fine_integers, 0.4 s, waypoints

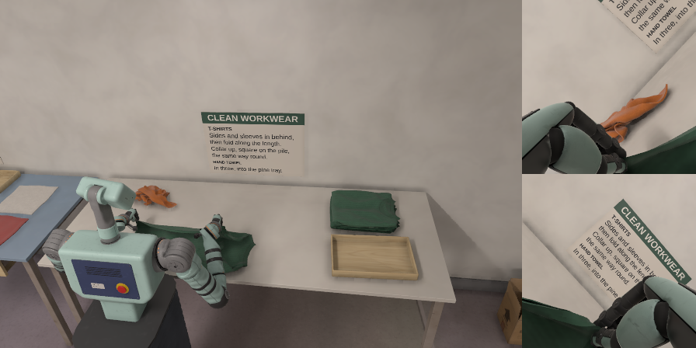R 517 -236 142, 52 0 -85, 85 1 52, 0, tips 12 31 105, 18 41 105, 3 41 105. L 597 249 80, 50 1 -87, -87 -2 -50, 0, tips 11 -31 105, 18 -38 104, 3 -39 105. Base. Camera -957 -771 1449, 82 17 -55, 16 -98 -6
51739,-23616,14214,19045,19128,5358,0,1181,3101,10455,1826,4109,10519,300,4061,10539,59710,24948,8011,-19495,19001,-5056,0,1147,-3071,10487,1801,-3837,10422,338,-3920,10514,0,0,0

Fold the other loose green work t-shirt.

48130,-23588,12708,19186,17892,5772,0,1886,7138,7818,1357,1318,8717,508,2589,9568,57292,25024,7483,-18770,18598,-5841,0,1937,-7255,7802,1299,-1285,8677,499,-2554,9608,-23,0,0
